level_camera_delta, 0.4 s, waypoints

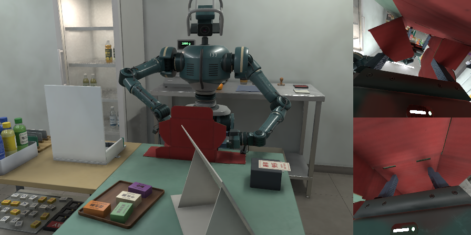R 14 541 1382, 41 91 -9, 20 0 98, 79. L 176 484 1371, -97 9 21, -20 11 -97, 109. Base. Camera 559, 0 26 96, 100 1 0

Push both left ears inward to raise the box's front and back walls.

R500517503502500501501 L496508489505501498475 B500500500
